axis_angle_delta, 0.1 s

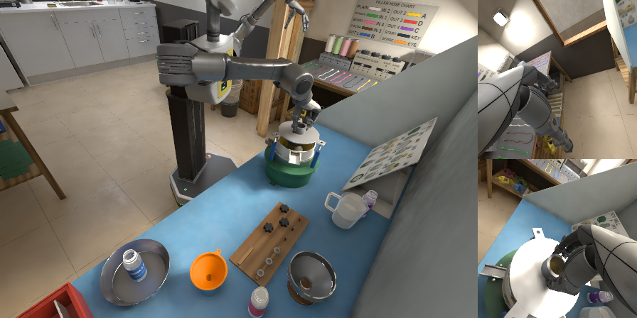R 550 -331 1013, -3 0 -100, 64 77 -2, 39, tips 14 22 134, 26 78 135, 7 78 135, -11 46 60. L 386 554 1197, 0 0 -100, -100 0 0, 104, tips 9 10 133, 25 -112 135, 7 -113 135, -11 -113 131. Base. Camera 519 -1115 1464, -19 74 -65, 95 30 7

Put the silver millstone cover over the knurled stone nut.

right position: 0.0 0.0 -0.1; rotation: -0.10 -0.97 -0.21 0.1; gripper: 2.4; thumb: 0.1 3.2 -1.0; index: -0.2 -1.7 -0.4; middle: 0.0 -1.5 -0.5; ring: 0.0 0.0 0.0
left position: 0.0 0.0 0.0; rotation: -1.00 -0.08 0.04 0.1
base: 0.0 0.0 0.0
